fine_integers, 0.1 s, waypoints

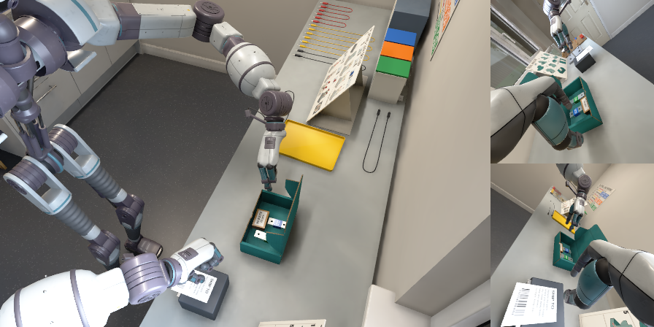R 647 -172 946, 21 7 -98, 33 93 14, 19, tips 21 30 153, 23 86 155, 8 54 93. L 694 212 906, 21 -9 -97, -16 98 -12, 40, tips 21 -16 153, 21 -100 155, 9 -54 93. Base. Camera 890 -460 1878, -24 56 -79, 92 38 -1
64664,-17224,94630,5196,28965,1575,1946,2143,3031,15296,2266,8627,15521,836,5407,9304,69448,21185,90617,-2534,29249,-1587,4026,2120,-1646,15321,2118,-9977,15495,873,-5445,9305,0,0,0

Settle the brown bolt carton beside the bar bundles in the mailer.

64592,-17190,94607,5138,28946,1558,1973,2153,2997,15302,2244,8625,15499,823,5400,9292,69306,15499,89883,-1686,30168,-1257,5519,2120,-646,15321,2118,-10977,15495,895,-5448,9170,-19,-2,3
